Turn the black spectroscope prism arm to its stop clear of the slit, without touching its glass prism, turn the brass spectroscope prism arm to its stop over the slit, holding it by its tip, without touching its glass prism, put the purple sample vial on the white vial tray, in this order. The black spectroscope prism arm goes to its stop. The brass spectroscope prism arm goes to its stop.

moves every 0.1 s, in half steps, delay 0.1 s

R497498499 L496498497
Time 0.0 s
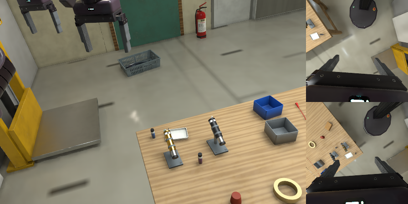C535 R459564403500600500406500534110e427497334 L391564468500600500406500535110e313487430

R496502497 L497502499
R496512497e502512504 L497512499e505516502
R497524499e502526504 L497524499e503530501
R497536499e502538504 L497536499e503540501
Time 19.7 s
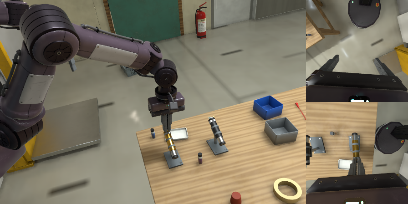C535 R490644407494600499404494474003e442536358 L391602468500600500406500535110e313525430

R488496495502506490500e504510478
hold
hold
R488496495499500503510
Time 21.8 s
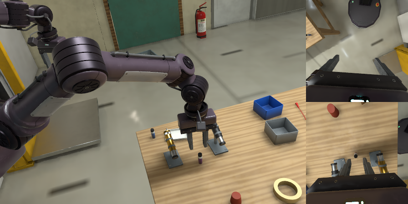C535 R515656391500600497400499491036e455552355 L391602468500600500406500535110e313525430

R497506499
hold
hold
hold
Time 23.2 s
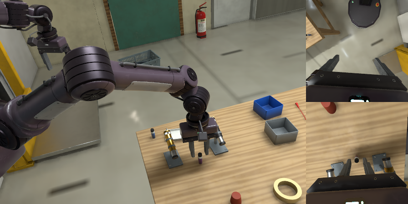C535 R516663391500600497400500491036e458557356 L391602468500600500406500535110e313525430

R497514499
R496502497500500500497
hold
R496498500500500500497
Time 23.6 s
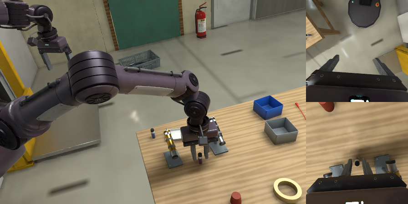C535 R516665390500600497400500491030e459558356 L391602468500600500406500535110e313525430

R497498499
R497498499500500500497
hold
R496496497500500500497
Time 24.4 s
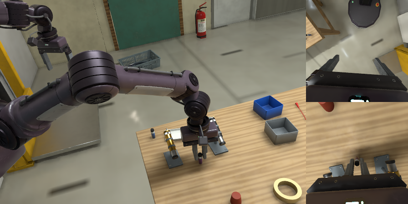C535 R516666391500600496400499491018e459558356 L391602468500600500406500535110e313525430

hold
R496496497500500500497
hold
R497498499502500499497
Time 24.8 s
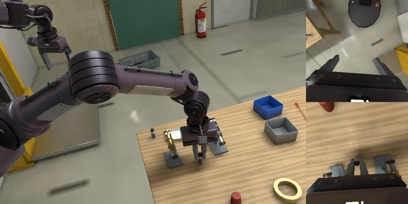C535 R516665390500600496400500491014e459558356 L391602468500600500406500535110e313525430

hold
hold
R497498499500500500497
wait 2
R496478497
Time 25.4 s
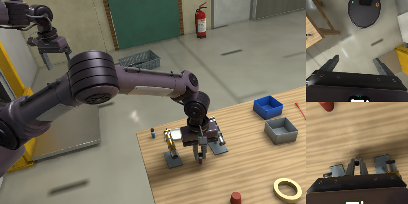C535 R516666391500600497400500491014e459558356 L391602468500600500406500535110e313525430

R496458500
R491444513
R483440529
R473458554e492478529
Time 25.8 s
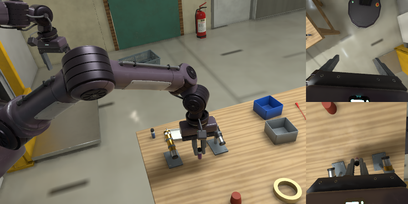C535 R515657393501600497400500491015e456553356 L391602468500600500406500535110e313525430

R462482575
R458496582
R458498582
R458498582
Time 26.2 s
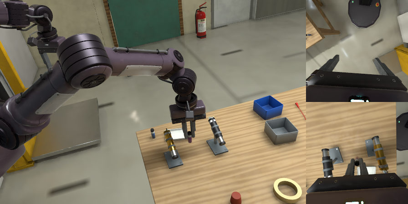C535 R507653409500600496400500491014e456551364 L391603468500600500406500535110e313525430

R460500581
R464510570
R472520555
R484528531
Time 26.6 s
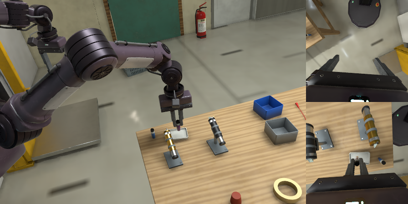C535 R499655426500600496400500491014e457553373 L391602468500600500406500535110e313525430

R494530510
R497518499
hold
hold
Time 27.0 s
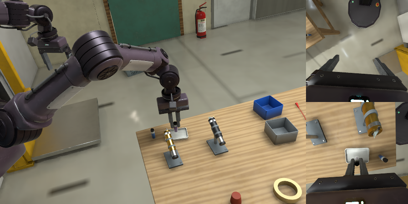C535 R498660429500600496400500491014e458555375 L392602468500600500406500535110e313525430

hold
R498510496
R497522495500498500500
R498522496
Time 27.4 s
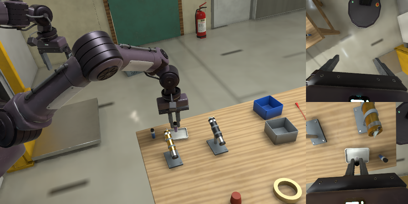C535 R498662428500600496400500491014e459556375 L391602468500600500406500535110e313525430

R496514497
R496508497
hold
R497500499
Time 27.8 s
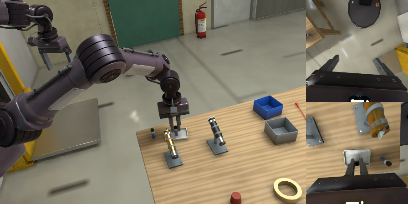C535 R498665428500600496400500490014e459557375 L391602468500600500406500535110e313525430

hold
hold
R497500499500500500514
hold
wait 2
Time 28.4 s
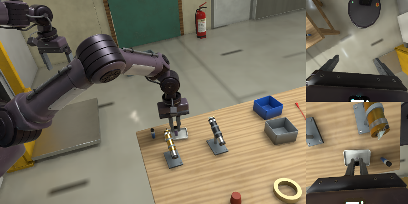C535 R498665428500600496400500491015e459557375 L391602468500600500406500535110e313525430

hold
hold
hold
hold
R498486496
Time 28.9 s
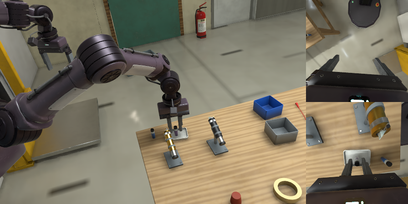C535 R498665428500600496400500490028e459557375 L391602468500600500406500535110e313525430

R497466499
R498442501
R497426499e479466499
R497420499e475462499
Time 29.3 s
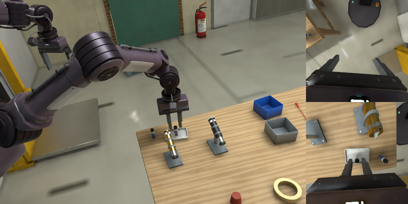C535 R498654428500600497400500490028e456552374 L391602468500600500406500535110e313525430

R496418500
R498422501500500500500
R500432500
R497452499
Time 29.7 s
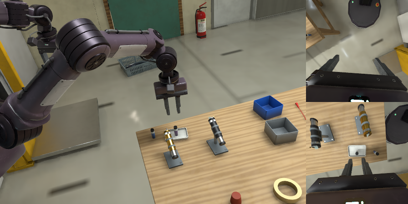C535 R498640429500600497400500490028e451545373 L391602468500600500406500535110e313525430

hold
hold
R499498498
hold
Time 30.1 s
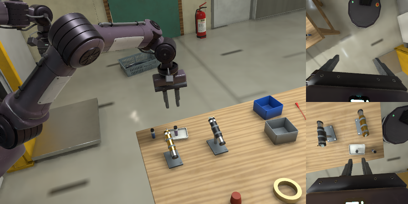C535 R498635429500600497400500490028e450544373 L391602468500600500406500535110e313525430

hold
hold
hold
hold
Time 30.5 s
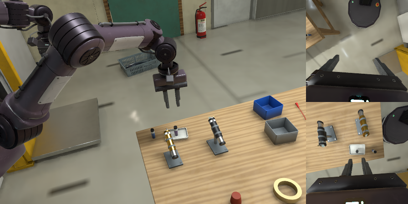C535 R498635429500600497400500490028e450544373 L391602468500600500406500535110e313525430

hold
hold
hold
hold
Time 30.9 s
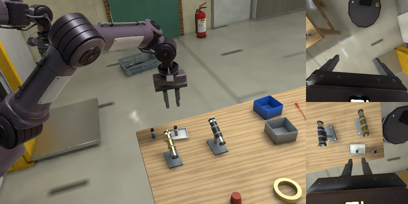C535 R498635429500600497400500490028e450544373 L391602468500600500406500535110e313525430

done
